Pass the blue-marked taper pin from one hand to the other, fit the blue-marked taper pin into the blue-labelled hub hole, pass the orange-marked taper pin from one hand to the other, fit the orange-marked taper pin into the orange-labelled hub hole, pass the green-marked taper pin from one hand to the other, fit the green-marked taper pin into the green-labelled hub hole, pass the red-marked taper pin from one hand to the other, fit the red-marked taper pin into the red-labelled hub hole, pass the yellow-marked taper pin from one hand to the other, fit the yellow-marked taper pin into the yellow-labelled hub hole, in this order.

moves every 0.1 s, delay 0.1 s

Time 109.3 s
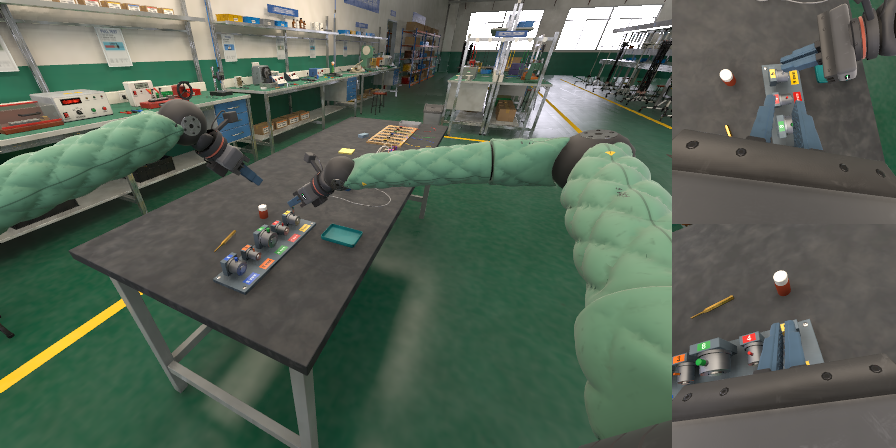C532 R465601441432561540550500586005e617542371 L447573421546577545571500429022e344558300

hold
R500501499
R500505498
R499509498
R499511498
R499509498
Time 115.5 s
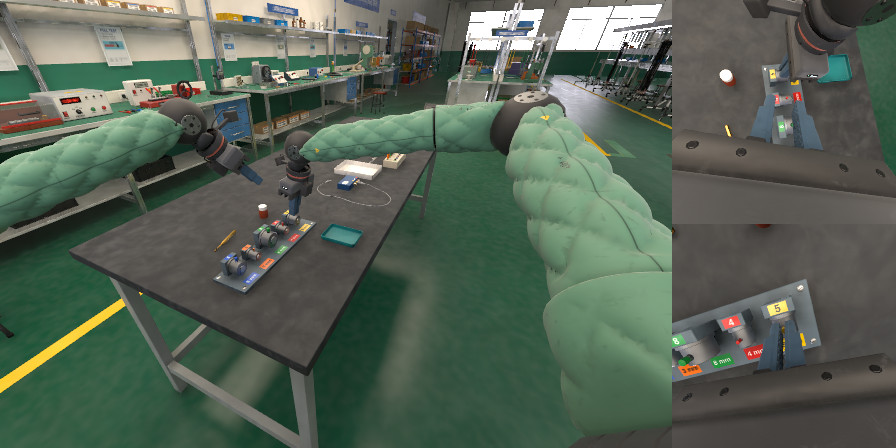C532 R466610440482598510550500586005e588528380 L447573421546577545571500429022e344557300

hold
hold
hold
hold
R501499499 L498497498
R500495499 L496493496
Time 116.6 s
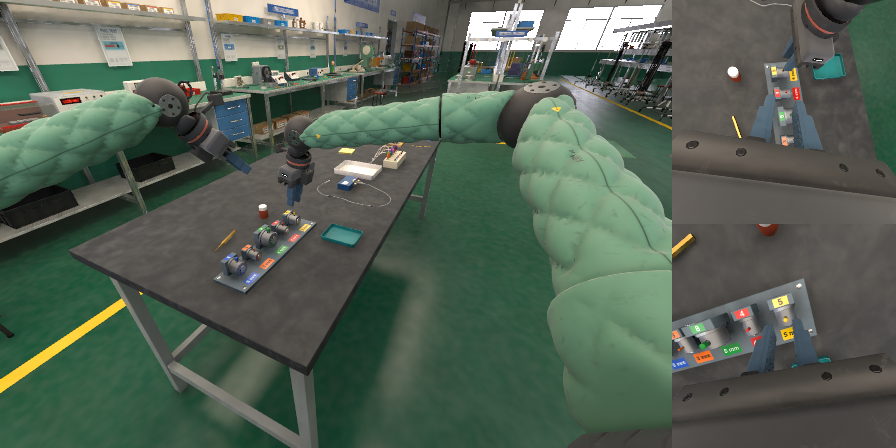C532 R467598440482598511550500586022e590524379 L441562416546577545571500429022e341554296

R505456496 L493487493
R504464497 L497493497
R503476497
R501486497
R500492498
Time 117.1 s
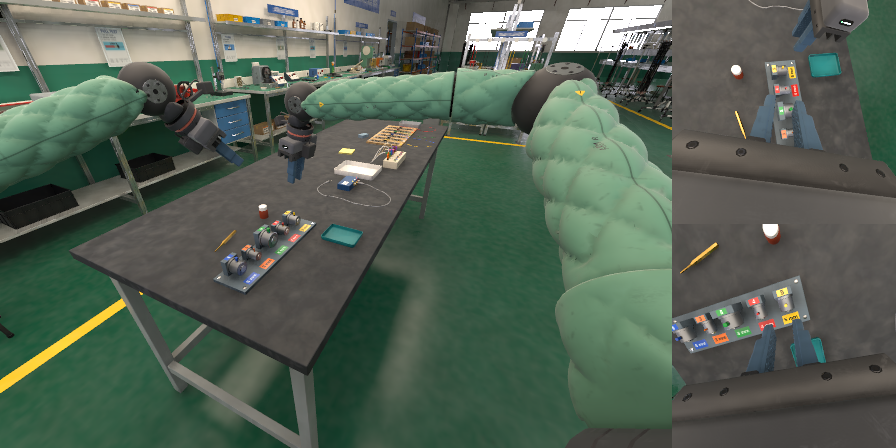C532 R469580439482598510550500586022e593517376 L439557414546577545571500429022e339551294

hold
L499498498
hold
hold
hold
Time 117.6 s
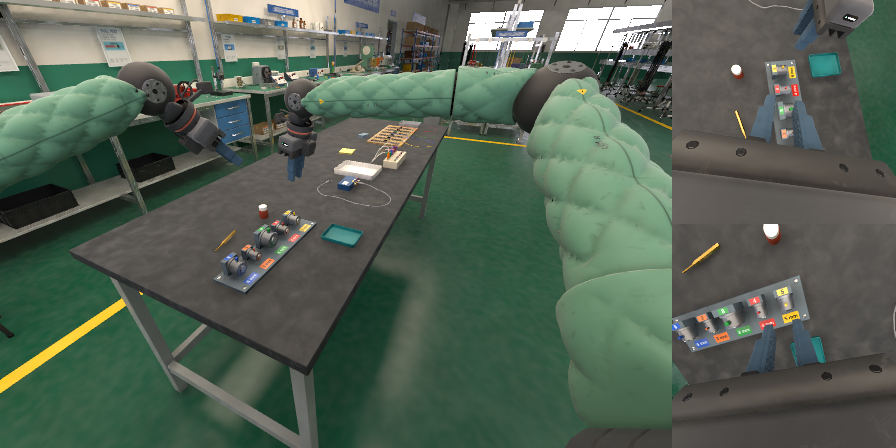C532 R469579438482598510550500586022e593516376 L439557414546577545571500429022e339551294

hold
hold
hold
hold
hold
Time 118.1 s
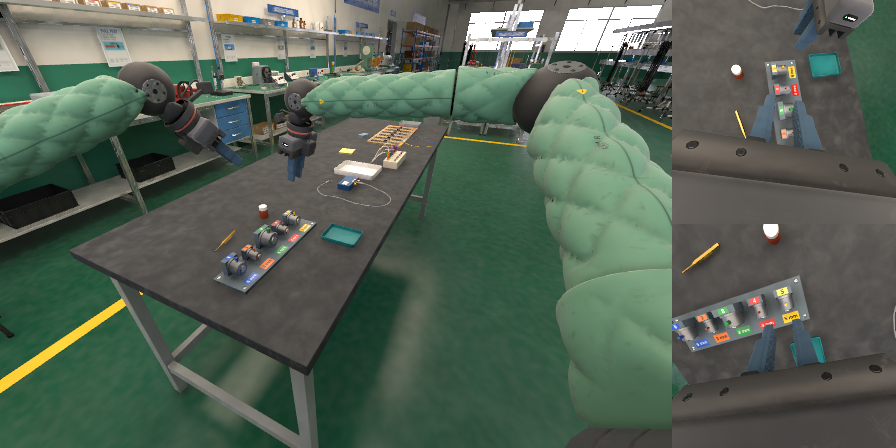C532 R469579438482598510550500586022e593516376 L439557414546577545571500429022e339551294

done
